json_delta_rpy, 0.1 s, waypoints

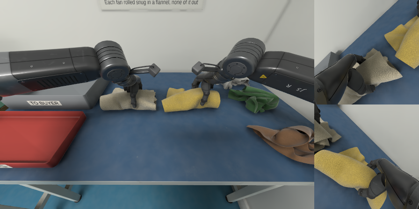R 658 -178 824, -1 0 -100, 99 14 -1, 60, tips 16 8 124, 23 84 125, 6 84 125, -10 41 59, -21 40 53. L 652 88 819, -1 0 -100, -100 6 1, 68, tips 15 -6 124, 24 -90 126, 7 -88 125, -10 -41 58, -21 -40 53. Base. Head 0 20. Camera 281 0 1118, 74 0 -67, 0 -100 0

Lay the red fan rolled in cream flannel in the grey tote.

{"right": {"position": {"x": 0.1, "y": -0.4, "z": 0.1}, "rotation": {"roll": -0.4, "pitch": -0.2, "yaw": -0.1}, "grip": 0.49, "thumb": {"thumb_x": 2.1, "thumb_y": 41.1, "thumb_z": -10.1}, "index": {"index_x": -1.5, "index_y": -21.9, "index_z": -3.0}, "middle": {"middle_x": -0.5, "middle_y": -21.7, "middle_z": -5.1}, "ring": {"ring_x": 0.0, "ring_y": 1.0, "ring_z": -2.0}, "little": {"little_x": 0.1, "little_y": 0.8, "little_z": -1.3}}, "left": {"position": {"x": 0.1, "y": -0.7, "z": 0.7}, "rotation": {"roll": -0.5, "pitch": -0.6, "yaw": -0.5}, "grip": 0.55, "thumb": {"thumb_x": 3.0, "thumb_y": -40.1, "thumb_z": -8.2}, "index": {"index_x": -2.0, "index_y": 22.0, "index_z": -2.0}, "middle": {"middle_x": -1.0, "middle_y": 24.0, "middle_z": -5.0}, "ring": {"ring_x": 0.0, "ring_y": -1.6, "ring_z": -2.3}, "little": {"little_x": 0.2, "little_y": -0.8, "little_z": -0.8}}, "base": {"forward": -0.2, "left": 0.0, "turn_left": 0.0}, "head": {"pan": -0.6, "tilt": 0.0}}
